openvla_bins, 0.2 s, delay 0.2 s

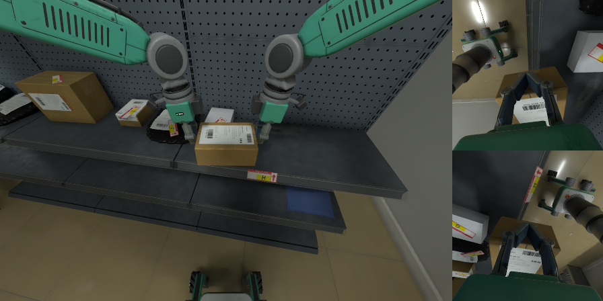R 97 -33 457, -12 70 70, 0 71 -70, 0. L -94 -33 456, 11 70 70, 0 -71 71, 0. Base. Head 0 45. Camera 459, 0 -70 -71

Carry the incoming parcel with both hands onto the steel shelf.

129 128 128 128 128 128 0 129 128 128 128 128 128 0 139 105 115 128 128
